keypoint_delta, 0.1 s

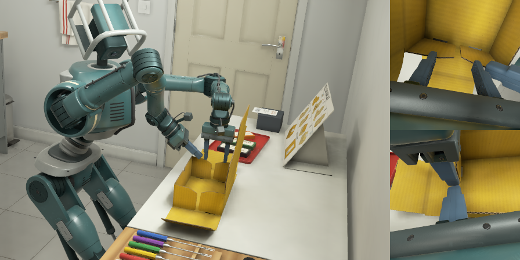R 78 714 1659, 77 64 -1, -2 1 -100, 0. L 139 716 1652, 1 100 -1, -97 1 22, 59. Base. Camera 1609, 3 35 94, 100 -9 0

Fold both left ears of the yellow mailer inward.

R502502499498502504498502495 L501509500492498502501500500
